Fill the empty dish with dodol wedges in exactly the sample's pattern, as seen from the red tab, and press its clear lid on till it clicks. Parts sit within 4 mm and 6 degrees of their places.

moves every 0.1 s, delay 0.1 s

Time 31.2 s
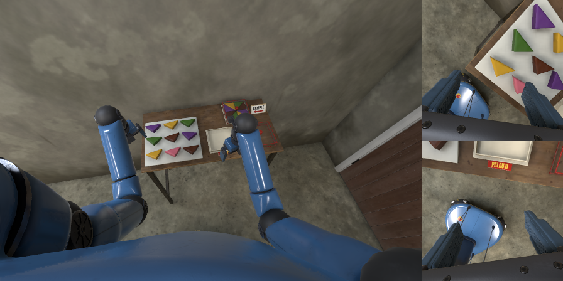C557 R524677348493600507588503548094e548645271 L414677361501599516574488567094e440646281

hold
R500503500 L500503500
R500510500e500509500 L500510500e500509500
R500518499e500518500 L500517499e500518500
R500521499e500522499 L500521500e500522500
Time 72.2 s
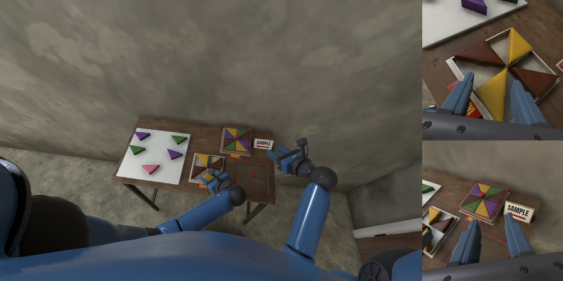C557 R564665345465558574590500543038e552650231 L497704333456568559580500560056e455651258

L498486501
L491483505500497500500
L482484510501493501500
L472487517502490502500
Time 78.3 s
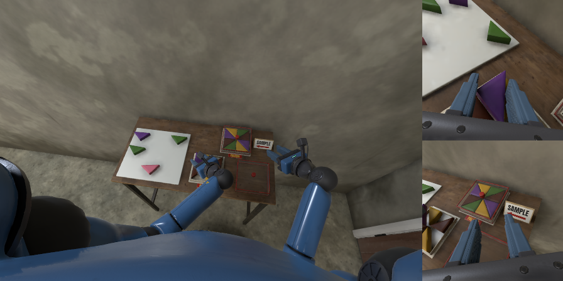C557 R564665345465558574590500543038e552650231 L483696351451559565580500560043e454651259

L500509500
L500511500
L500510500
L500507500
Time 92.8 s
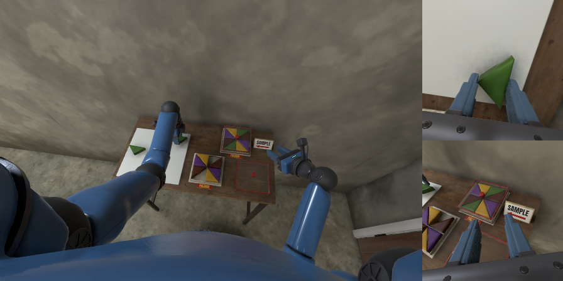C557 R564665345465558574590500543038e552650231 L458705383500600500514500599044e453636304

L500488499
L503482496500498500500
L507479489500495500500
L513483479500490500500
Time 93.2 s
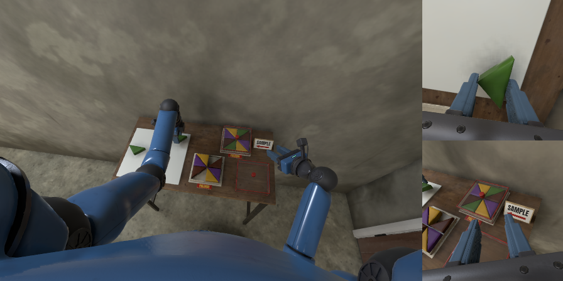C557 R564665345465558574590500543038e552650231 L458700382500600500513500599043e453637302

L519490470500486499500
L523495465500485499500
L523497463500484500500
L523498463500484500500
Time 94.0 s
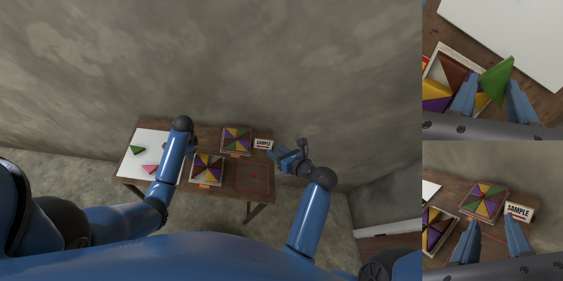C557 R564665345465558574590500543038e552650231 L476694354500600501469499595043e456648277

L523502463500483499500
L521503467500486500500
L517504473499488500500
L512505481499491499500
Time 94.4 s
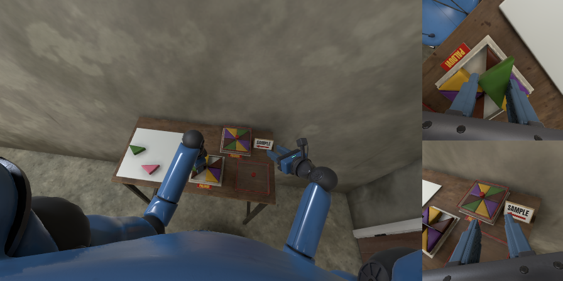C557 R564665345465558574590500543038e552650232 L486695338500600501447499585043e454650266

L507505489500495499500
L504504495500498500500
L501501498
hold
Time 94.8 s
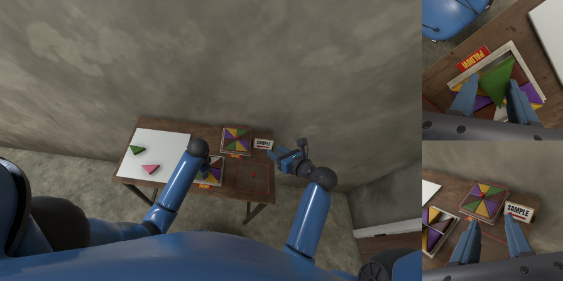C557 R564665345465558574590500543038e552650231 L490697332500600501440499580043e453650262

hold
L501502501
L501505501499499500500
L501508500
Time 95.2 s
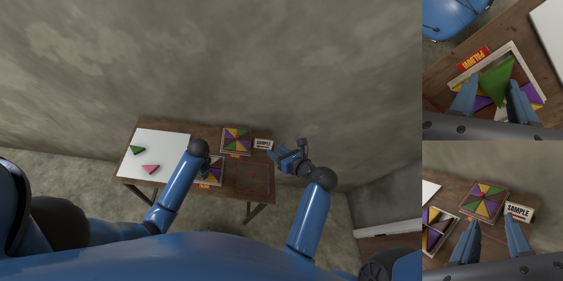C557 R564665345465558574590500543038e552650231 L490698333500600501440500580043e453650262

L500510500
L500511500
L500510500
L500507499
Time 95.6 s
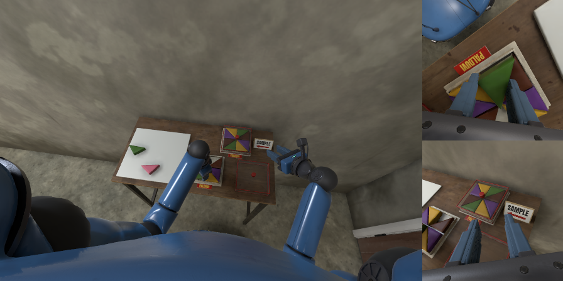C557 R564665345465558574590500543038e552650231 L490702333500600500439500579043e453650262

L500504499500500500513
hold
hold
hold
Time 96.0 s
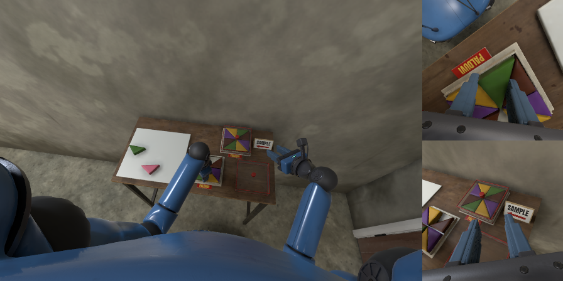C557 R564665345465558574590500543038e552650231 L490704332500600500439500579043e453651262

hold
hold
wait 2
L496494501500501500500
L491489503500503500500
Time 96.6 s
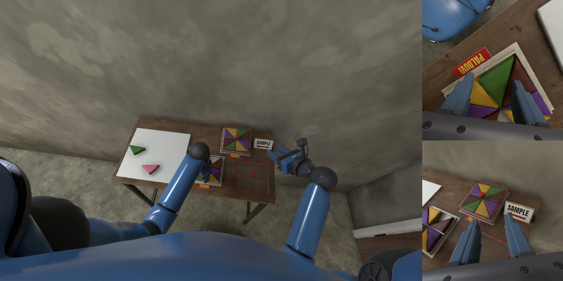C557 R564665345465558574590500543038e552650231 L490704333500600500439500579056e453651262

L482489508501505499500
L471491512500508500500
L462493515500511500500
L457494517500512501500
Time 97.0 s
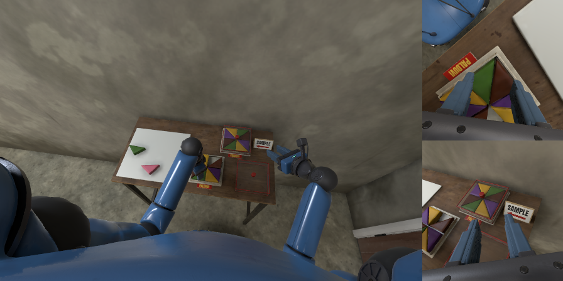C557 R564665345465558574590500543038e552650232 L482700336501600500445500584056e452651262

L460495516498511505500
L468496513496509509500
L474497510495507513500
L478496509494506516500
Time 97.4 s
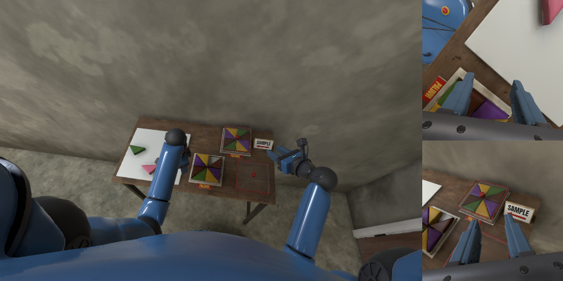C557 R564665345465558574590500543038e552650231 L465698342495600497460501592056e452650267

L480496509494506516500
L479496509495506516500
L475496510495507516500
L470496512496508515500
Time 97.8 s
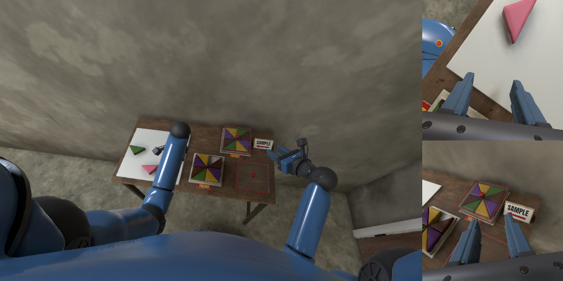C557 R564665345465558574591500543038e552650231 L455696346471595490469500595056e454648275

L464496514497510514500
L459497516497511514500
L458497517498512514500
L458498517499512514500
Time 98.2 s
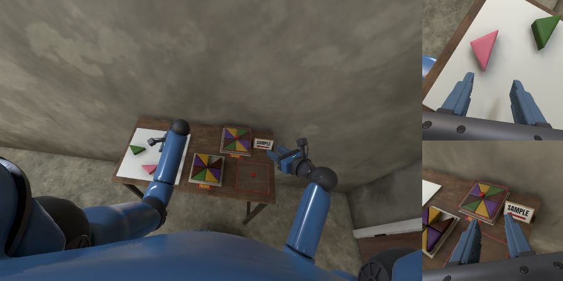C557 R564665345465558574590500543038e552650231 L440695352449586490483501598056e454647280

L458498517500512513500
L458499517500512513500
L458500516501512514500
L459500516502512514500
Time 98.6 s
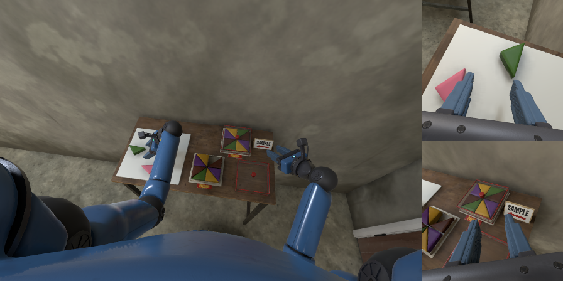C557 R564665345465558574590500543038e552650231 L421694360432573500501501600056e452647281

L464502514502510511500
L471503512501508509500
L481504508501506507500
L489505505502504504500
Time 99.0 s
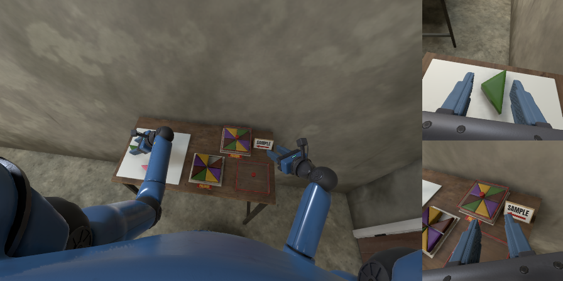C557 R564665345465558574590500543038e552650231 L405695366421560512515501599056e450647281

L495503502
L498501500
hold
hold
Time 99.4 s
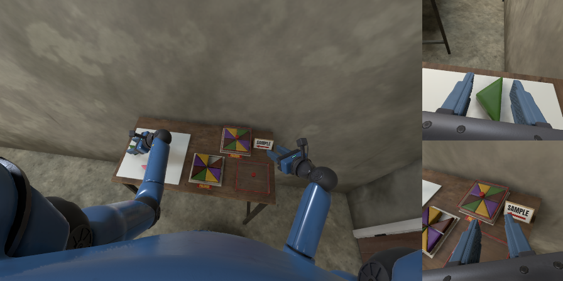C557 R564665345465558574590500543038e552650231 L402696368419557515519500598056e449647280

L500506500500501500500
L500511499
L500512499
L500509500500500500497
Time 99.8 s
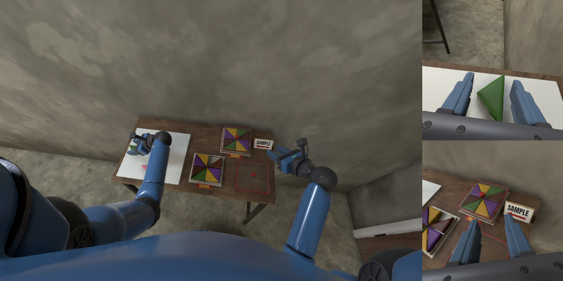C557 R564665345465558574590500543038e552650231 L402699367419557516520500598056e449647280

L500505500500500500496
L500503500
hold
L500500500500500500497
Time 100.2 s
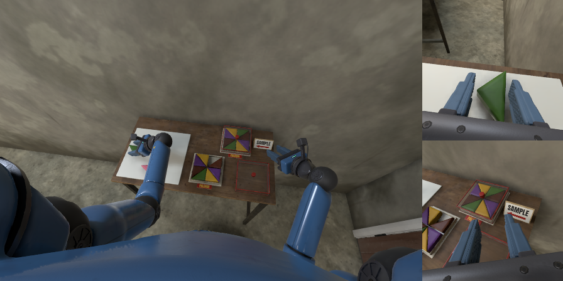C557 R564665345465558574590500543038e552650231 L402702367419557516520500598052e449647281

hold
L500499500500500500497
hold
L500500500500500500497
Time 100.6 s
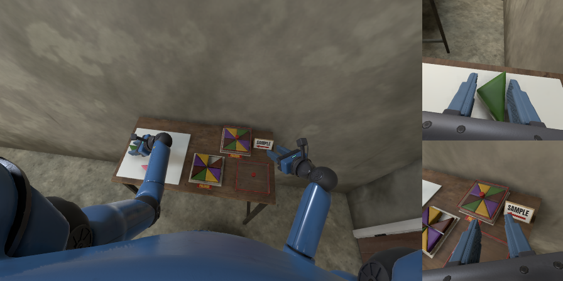C557 R564665345465558574590500543038e552650231 L402702368419557516520500598046e449647281

hold
L500499500500500500497
L500493500
L501485500501501501500
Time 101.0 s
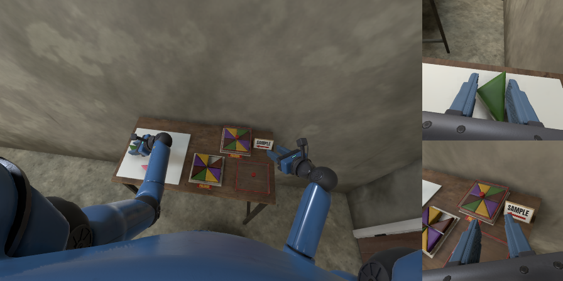C557 R564665345465558574590500543038e552650231 L402701367419557516520500598043e449647281

L505481499504505502500
L510479498508510504500
L518480496512519507500
L527481495515526509500
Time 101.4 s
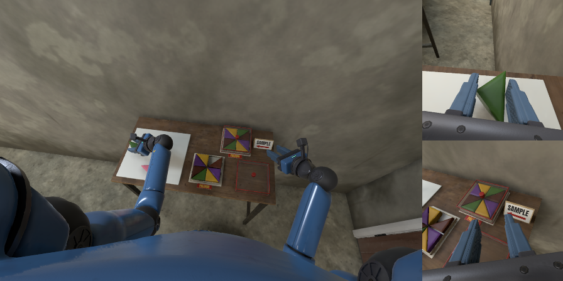C557 R564665345465558574590500543038e552650231 L405693367420551530531493595043e450649273

L531478494516529510500
L533475495515530510500
L536477495512531510500
L539481495510533510500
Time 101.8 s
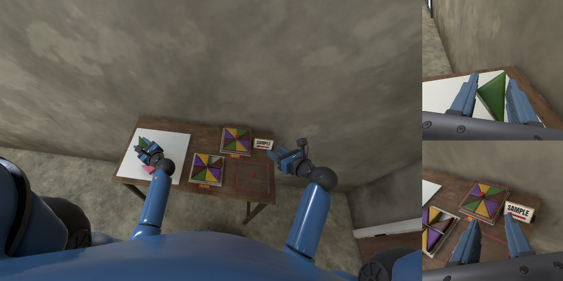C557 R564665345465558574590500543038e552650232 L419683365437529572570482569043e449651248

L541486494507534509500
L543491493504534508500
L546498493501534508500
L548503493499534508500
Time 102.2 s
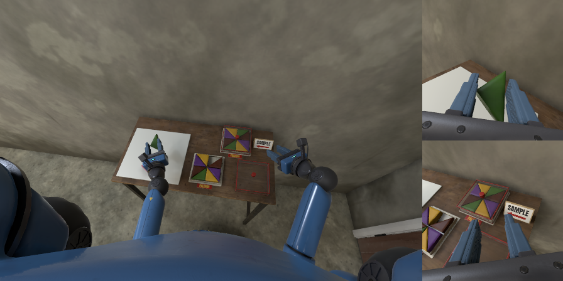C557 R564665345465558574590500543038e552650232 L438678362477516596596489524043e448648230

L547508493495534507500
L546513493492534507500
L544518493489533508500
L543517494488533508500
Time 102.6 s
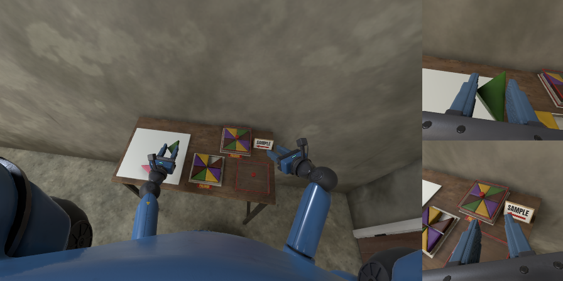C557 R564665345465558574591500543038e552650232 L458682359525525594597500475043e452646226

L541516494487532508500
L537513495487530509500
L530511495488526509500
L523510496490521508500
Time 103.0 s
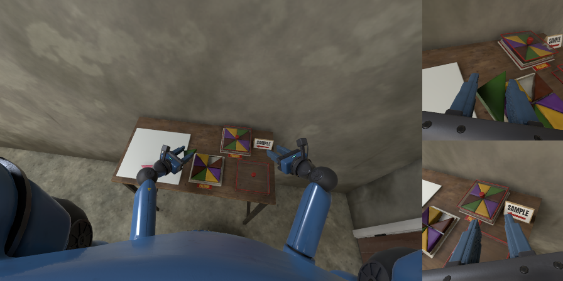C557 R564665345465558574591500543038e552650231 L476688356558546568575503434043e452649236

L516508498492515506500
L510506499494509503500
L504503499497504501500
hold
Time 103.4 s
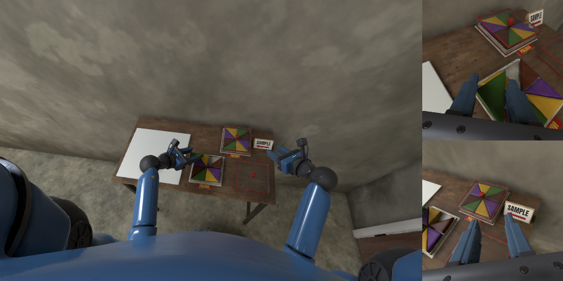C557 R564665345465558574590500543038e552650231 L482692355566557550561500420043e450651246

L500500500
hold
hold
hold
L510501501
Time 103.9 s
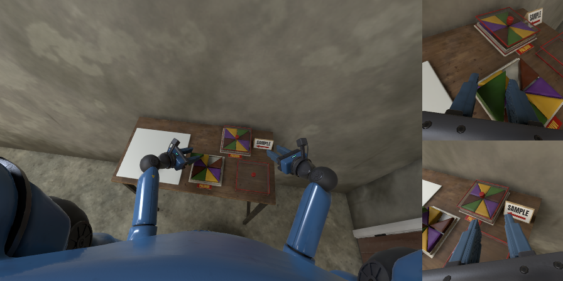C557 R564665345465558574590500543038e552650231 L482692355566557550560500420043e450651247

L521503502
L533505503
L540506503500500501500
L537506503
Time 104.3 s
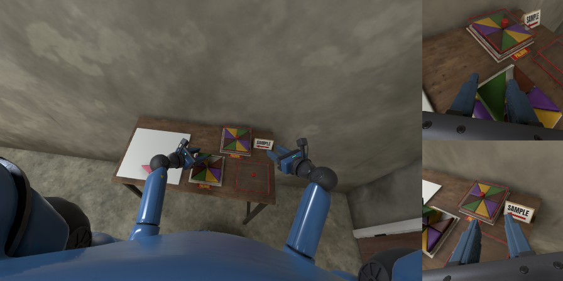C557 R564665345465558574591500543038e552650231 L493694356566557549560500420043e449651248

L528504503
L516502501
L507501500
L502505500
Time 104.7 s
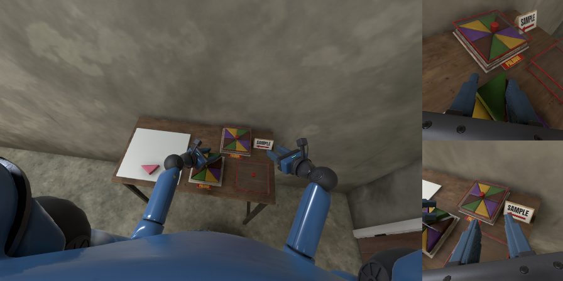C557 R564665345465558574590500543038e552650231 L503696357565558550561500420043e448651250

L501509500
L500511500
L500510500
L500507500
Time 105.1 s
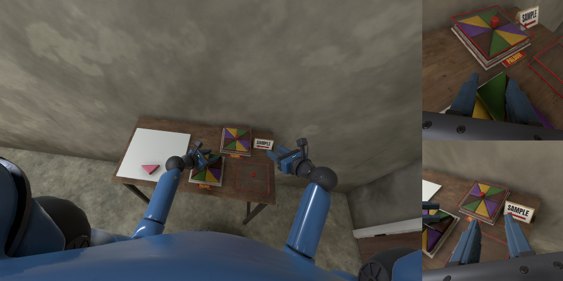C557 R564665345465558574590500543038e552650231 L504700357565557550560500420043e449651251

L500504500500500500513
hold
hold
hold
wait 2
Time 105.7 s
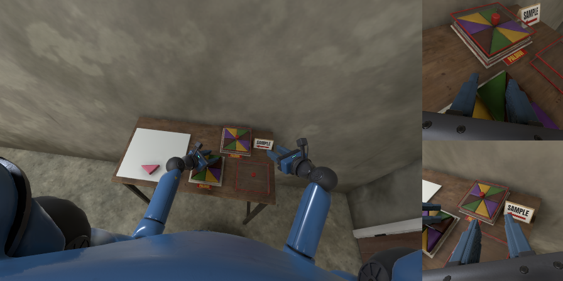C557 R564665345465558574590500543038e552650231 L504701357565557550560500420043e449651252

hold
hold
hold
hold
R497506496500499500500 L500492500
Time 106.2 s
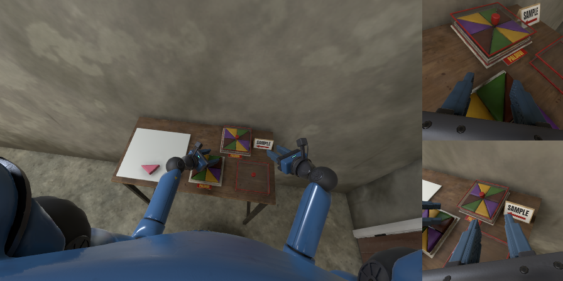C557 R564665345465558574590500543038e552650231 L504701357565557550560500420056e449651252

R494514492500497500500 L498485501
R491521488500495500500 L488483502
R489527484500494500500 L475484504
R485535480500493500500 L463485507
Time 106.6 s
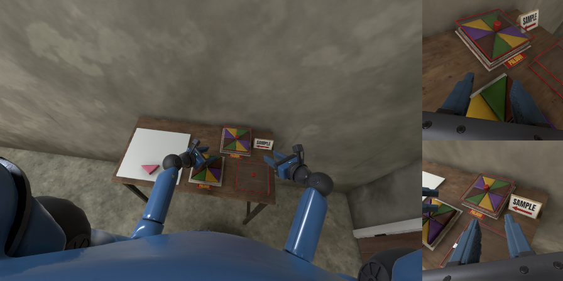C557 R561672341461558572588500548038e550650228 L500695358565557550560500420056e449651251

R483540478500492500500 L456486508
R485536480499492500500 L453487509
R488529484499493499500 L452488510
R492520489500495499500 L452489510
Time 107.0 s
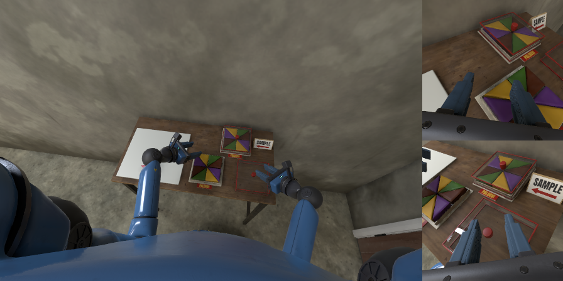C557 R555688333453558567582500557038e547649222 L480689362565557550560500420056e450651252

R495513493500497500500 L453490509
L452490509
R499502499 L453491509
L459494508
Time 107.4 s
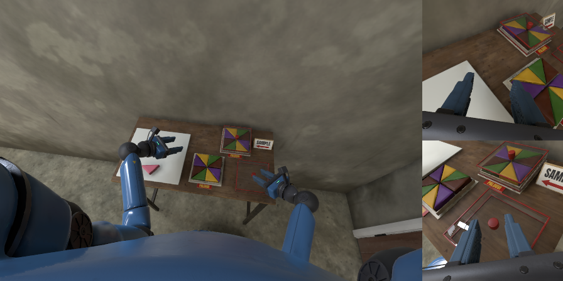C557 R553693330451558565580500561038e546648221 L459685365565557550560500420056e448651260

L467496507
L477499504
L486501503
L494501501
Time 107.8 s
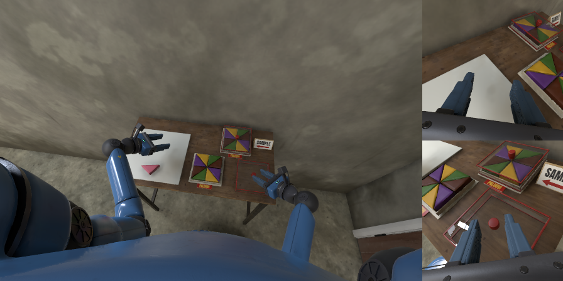C557 R553693330451558565580500561038e547648221 L446684367565557549560500420056e444650266

hold
hold
hold
R495505507
R490510514
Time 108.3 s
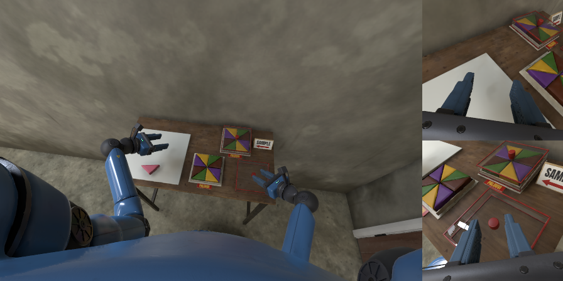C557 R553693330451558565580500561038e546648221 L445684368565557550560500420056e443650267

R490515513
R494517509500500500496
R497512504
R499504501
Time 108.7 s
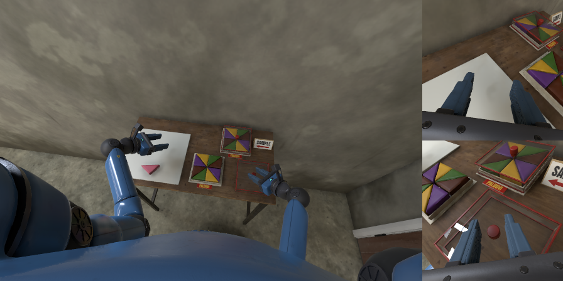C557 R549699335451558565580500561038e550649224 L445684368565557550560500420056e443650267

hold
R500500499500500500496
hold
R500500500500500500496
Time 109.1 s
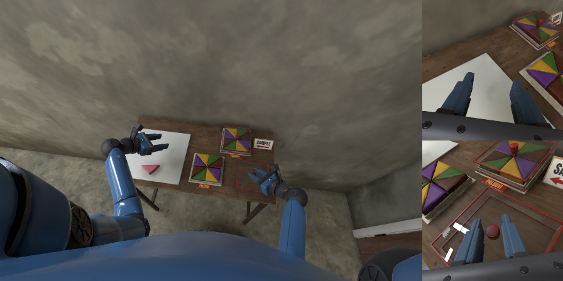C557 R549700335451558565580500561030e550649224 L445684368565557550560500420056e443650267

hold
R500499500500500500496
hold
R500500500500500500496
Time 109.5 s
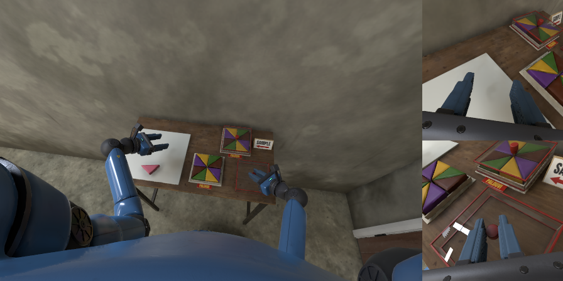C557 R549700335451558565580500561022e550649224 L445684368565557550560500420056e443650267

hold
R500499500500500500496
R500493500
R499485500
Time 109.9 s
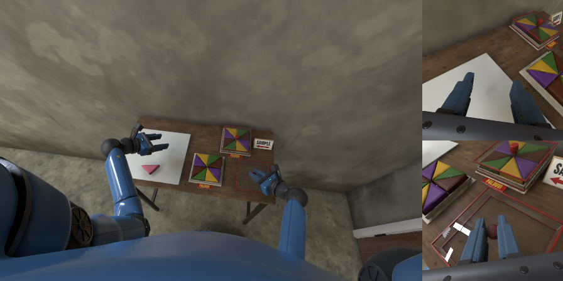C557 R549700335451558565580500561019e550649224 L445684368565557550560500420056e443650267

R495479501
R488477502
R473484505
R459492509
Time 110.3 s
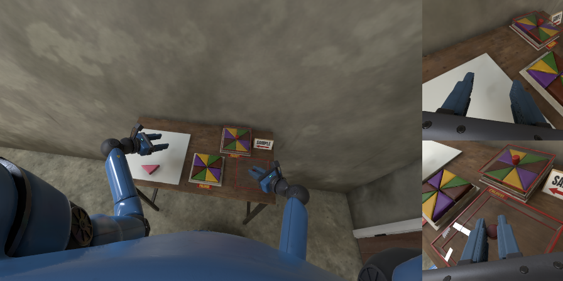C557 R546692336451559565580500560019e550649222 L445684368565557550560500420056e443650267

R453496510
R452497510
R453498510
R453499510
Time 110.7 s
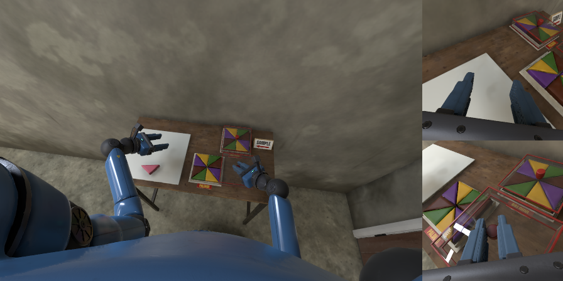C557 R526690340451559565580500560019e557649222 L445684368565557550560500420056e443650267

R453500510
R453500510
R459502508500500500500
R467502507
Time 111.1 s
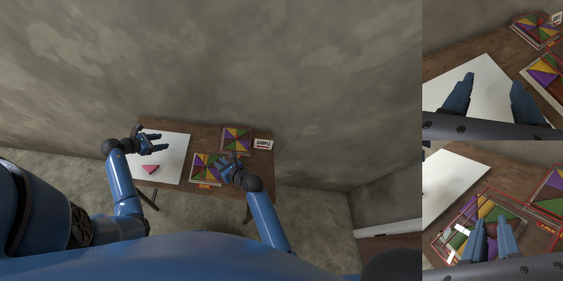C557 R506690344451558565580500560019e560650230 L445684368565557550560500420056e443650267

R478503505
R487503502 L500499500
R494502500
hold
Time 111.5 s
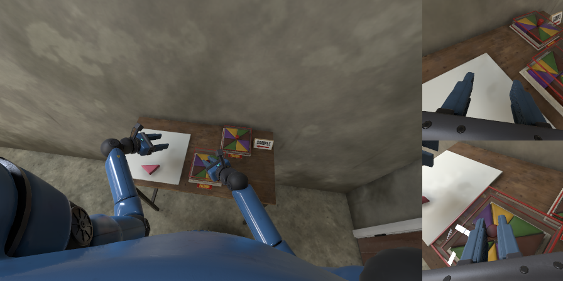C557 R495691346451558565580500560019e558651236 L445684368565557550560500420056e443650267

hold
R500502500
R500504500
R500508500
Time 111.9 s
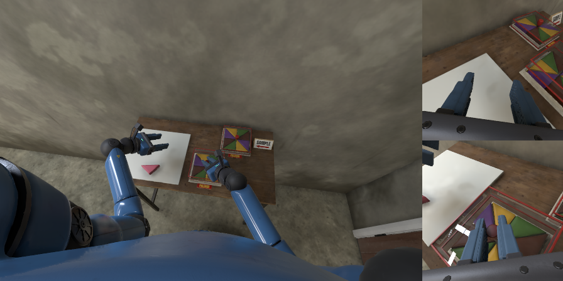C557 R494692347451558565580500560019e558651237 L445684368565557550560500420056e443650267

R500512500
R501513500500501500500
R501512499
R500509500
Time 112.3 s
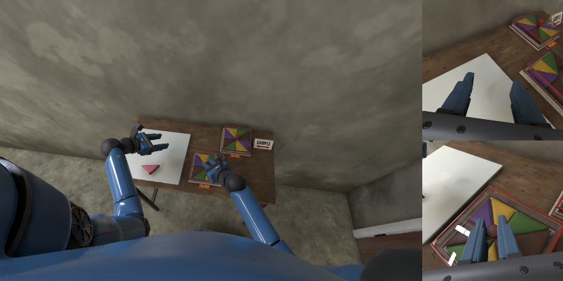C557 R495697347451558565580500560019e558651237 L445684368565557550560500420056e443650267

R500507500
R500507500
R500509499
R500511499499500499500
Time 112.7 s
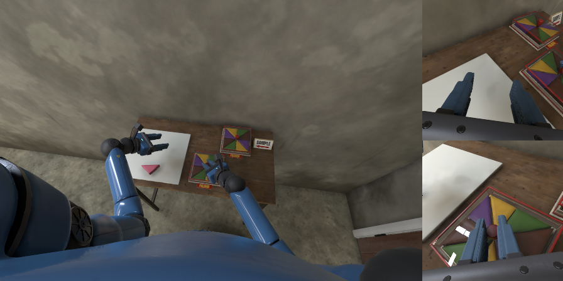C557 R494699347451557566580500560019e558651238 L445684368565557550560500420056e443650268

R500513499
hold
hold
hold
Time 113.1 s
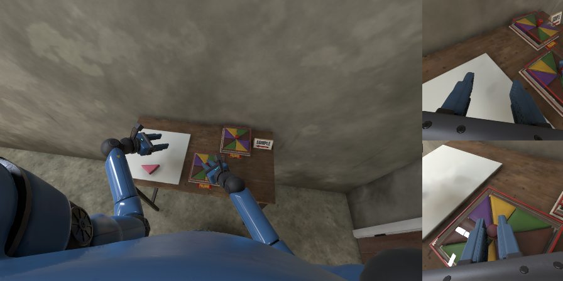C557 R494700347451557566580500560019e557651238 L445684368565557550560500420056e443650268

R500506499
R500501499
R500497499
R500494499
hold
